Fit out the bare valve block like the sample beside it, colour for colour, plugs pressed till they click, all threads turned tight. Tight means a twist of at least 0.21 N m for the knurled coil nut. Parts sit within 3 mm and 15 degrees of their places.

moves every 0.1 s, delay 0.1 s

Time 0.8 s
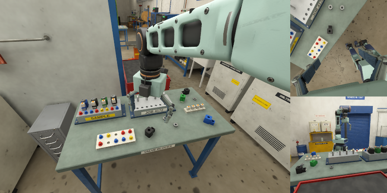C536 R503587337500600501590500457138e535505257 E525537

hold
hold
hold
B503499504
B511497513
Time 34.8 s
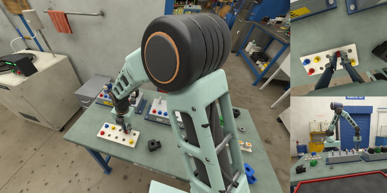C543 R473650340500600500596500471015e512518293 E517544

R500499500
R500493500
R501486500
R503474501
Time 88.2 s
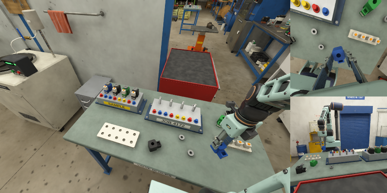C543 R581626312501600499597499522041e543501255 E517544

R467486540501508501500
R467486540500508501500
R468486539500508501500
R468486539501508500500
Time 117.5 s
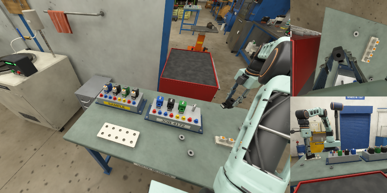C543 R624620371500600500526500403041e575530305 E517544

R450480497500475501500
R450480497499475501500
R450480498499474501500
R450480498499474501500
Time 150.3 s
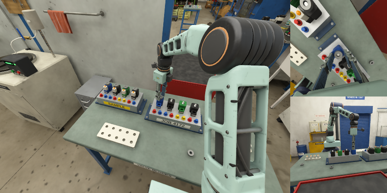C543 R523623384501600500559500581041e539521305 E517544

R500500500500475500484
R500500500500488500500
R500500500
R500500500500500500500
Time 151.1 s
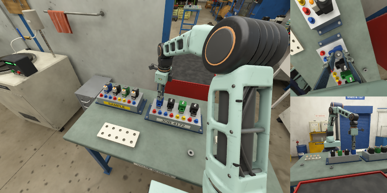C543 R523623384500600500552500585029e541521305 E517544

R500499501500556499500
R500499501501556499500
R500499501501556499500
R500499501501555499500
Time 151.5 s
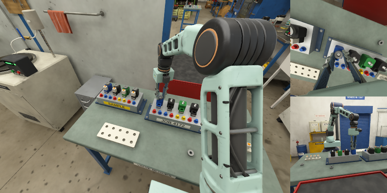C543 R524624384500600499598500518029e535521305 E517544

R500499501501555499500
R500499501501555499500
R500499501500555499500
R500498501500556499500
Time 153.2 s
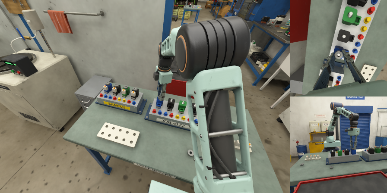C543 R524624384500600499522499402029e525521304 E517544

hold
hold
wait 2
R500501500500501500512
hold
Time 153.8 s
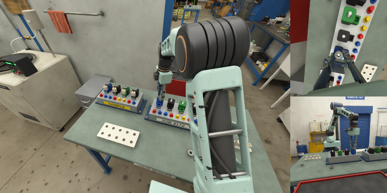C543 R524624384500600499521500402029e525521304 E517544

hold
R500500500500501500500
R500497500
R500491500
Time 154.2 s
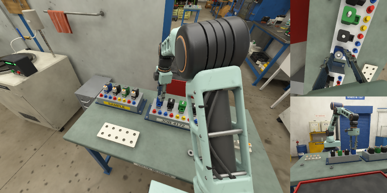C543 R524624384500600499520499402041e525521304 E517544

R500484500
R502477500500498500500
R508474501500494500507
R518480503500486500500
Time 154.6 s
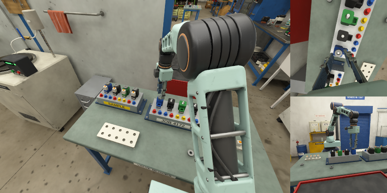C543 R524619384500600499520499402041e526520302 E517544

R527491504500479500500
R535499506500471500500
R542504506499467500500
R547507506499465501500
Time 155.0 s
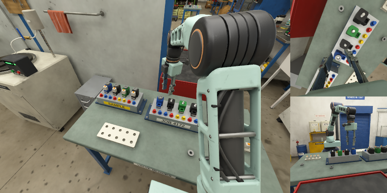C543 R535612386500600500549500413048e532519302 E517544

R550508507500465501500
R552507507501464500500
R551507507500464500500
R551508507500464500500
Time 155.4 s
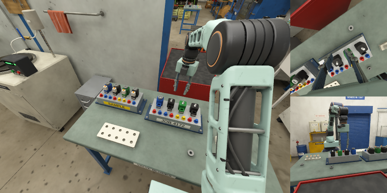C543 R556615389500600500586500449048e543522306 E517544

R549510506500464500500
R545515505501464500500
R539523505501464500500
R529531505500464500500
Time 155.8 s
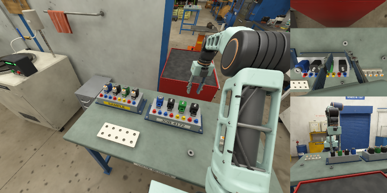C543 R578620391500600499600500502048e555527310 E517544

R518536503500465500500
R509539501501467500500
R505537500501471500500
R501533500500478500500
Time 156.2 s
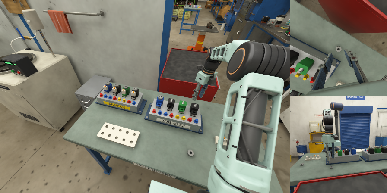C543 R587635392500600500586501552048e564534314 E517544

R500527500500485500500
R500518500
R500510500501498500500
hold
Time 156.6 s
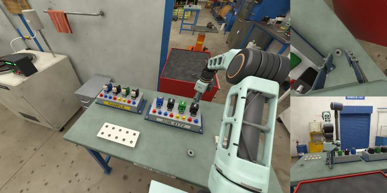C543 R587647392500600499571501571048e567539317 E517544

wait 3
R500500500
hold
hold
R498505499
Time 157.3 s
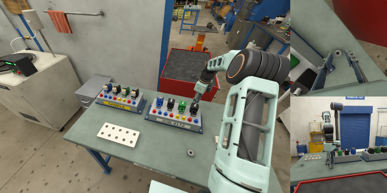C543 R587648392500600500570500571048e567539317 E517544

R497511497
R498513498
R500512499500500500471
R500507500
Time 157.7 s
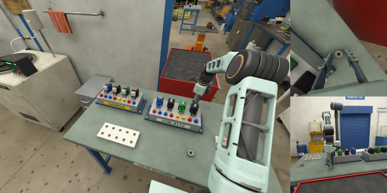C543 R586651392500600500570500571048e567540317 E517544

hold
hold
hold
hold
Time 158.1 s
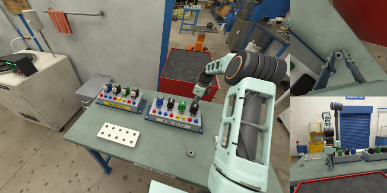C543 R586653392500600500570500571030e567541318 E517544

R500499500
R500494500
R500486500500499500500
R500472500500493500500
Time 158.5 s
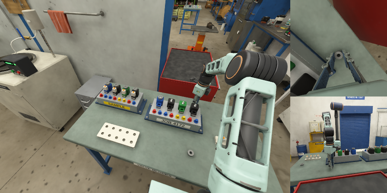C543 R586652392500600500570500571030e567540317 E517544

R500461500500486500500
R499452500499476500500
R496451499499467500500
R487453497500461500500
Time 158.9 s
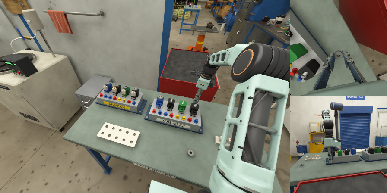C543 R586636392500600500553500585030e567534313 E517544

R477456493500459500500
R465466490500458500500
R458478489499459501500
R452485487499458501500
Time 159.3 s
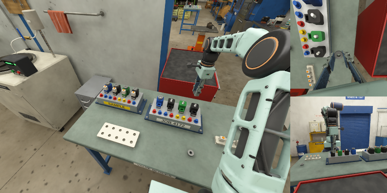C543 R579619390501600501504499600030e565526305 E517544

R451489487499458501500
R454491487500459501500
R457493488500459501500
R463496490500460501500
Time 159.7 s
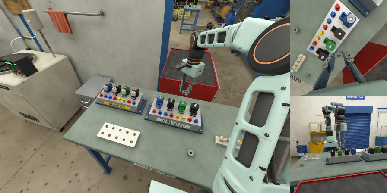C543 R556612384500600501437500577030e560520299 E517544

R469500492500462501500
R478510494500470501500
R486518496500480500500
R493518498500490500500
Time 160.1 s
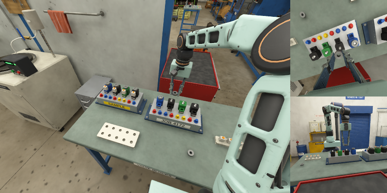C543 R542613380500600501406500533030e559518297 E517544

R497513500
hold
R501501500
hold
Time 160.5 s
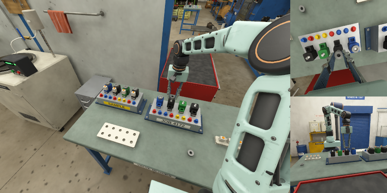C543 R540619379500600501403500524030e559519299 E517544

R500500500
hold
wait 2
R499504499
R499509498
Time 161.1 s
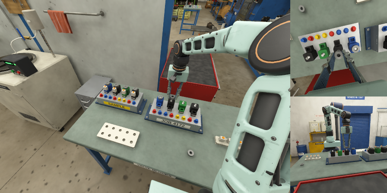C543 R540619379500600501403500525030e559519299 E517544

R499511499
R500509500500504500500
R500505500500523500500
R500502500500543500500
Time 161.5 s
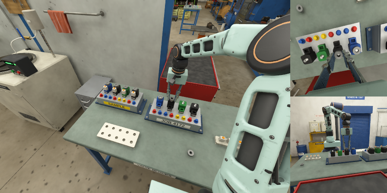C543 R540623379500600501404500527030e559520300 E517544

R500501500500553500500
R500501500500555499500
R500501500500556499500
R500500500500555500500
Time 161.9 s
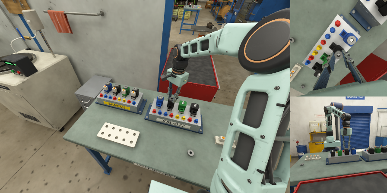C543 R540623379500600501447499585029e554518300 E517544

R500500500499555500500
R500500501499555499500
R500500501499554499500
R500500501499556499500
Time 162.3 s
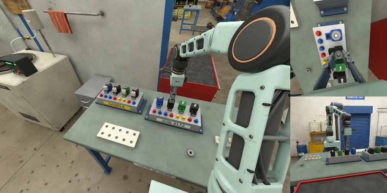C543 R540623379500600500526499597029e549517300 E517544

R500500501500555499500
R500500501500553499500
R500500501500541500500
R500500501500526500500
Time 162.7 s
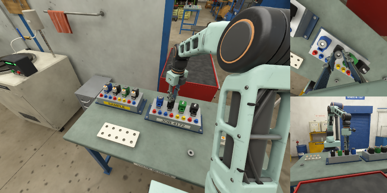C543 R540623379500600500589500546029e544517300 E517544

R500499501500520499500
R500499501500518499500
R500499501500518500500
R500499501500520499500
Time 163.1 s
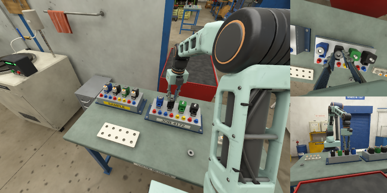C543 R540623379500600499599500513029e541517300 E517544

R500499501500533499500
R499499501500547499500
R499499501500554499500
R499499501500556499500
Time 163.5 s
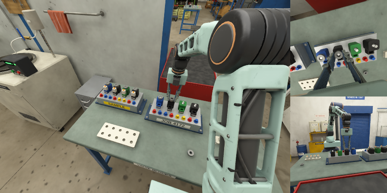C543 R540623379499600499593500464029e539517300 E517544

R499499501500556499500
R499499501500556499500
R499499501500556499500
R499498501499552499500
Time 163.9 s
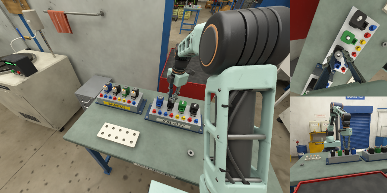C543 R540623379499600500535500406029e534517300 E517544

R499498501499540499500
R499498501500526499500
R499498501500519499500
R499498501500518500500
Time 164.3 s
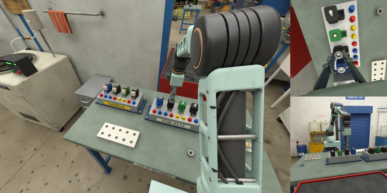C543 R540623379499600500475500403029e530518300 E517544

R499498501500518500500
R499498501500521500500
R499498501500534500500
R499498501500545499500
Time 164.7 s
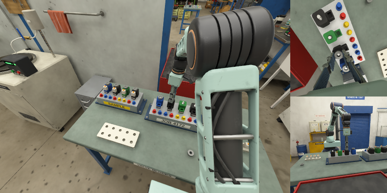C543 R540623379499600500448499415029e528518300 E517544

R499498501500543499500
R499497501500534500500
R499497501500519500500
hold
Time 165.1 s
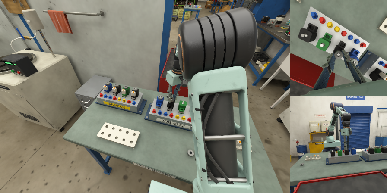C543 R540624379499600500409499459029e524519300 E517544

hold
R500500500500500500500
hold
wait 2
R500500500500500500512
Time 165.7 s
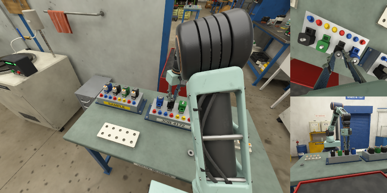C543 R540624379499600500406499465029e524519301 E517544

R499499500
R499498501501499500500
hold
R500500500500498500500
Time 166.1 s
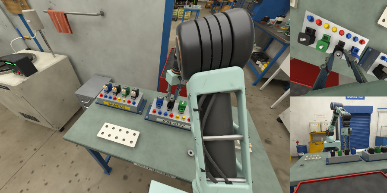C543 R540623379499600500407499464041e524519300 E517544

R500500500499482500500
R500500500500460500500
R501500500500448500500
R501500499500445500500
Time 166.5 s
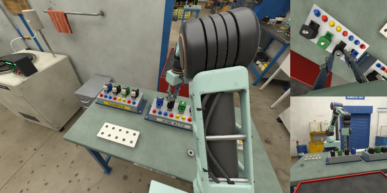C543 R540623379499600500421500439041e526518300 E517544

R500500500500446500500
R500500500500446500500
R500500500500445500500
R500500500499445501500
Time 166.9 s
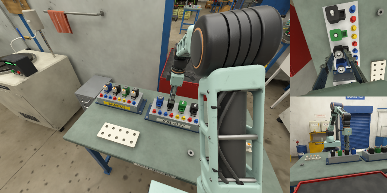C543 R540623379500600500491500400041e531517300 E517544

R500500500499446501500
R500501500500446500500
R500500499500446500500
R500500499500445501500
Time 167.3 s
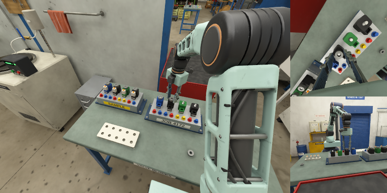C543 R540623379500600500567500426041e536517300 E517544

R501500500500447501500
R501500500500446500500
R500500500500445500500
R500500500500445500500
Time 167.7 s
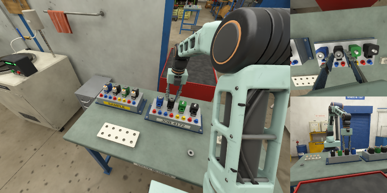C543 R540623379500600500600500499041e541517300 E517544

R500500500500446500500
R500500500499446500500
R500501500499445501500
R500501500500446501500
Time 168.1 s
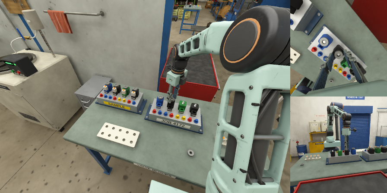C543 R540623379501600500568499573041e546517300 E517544

R500500500500446501500
R500500500500446500500
R501500500500445500500
R500500500500446501500
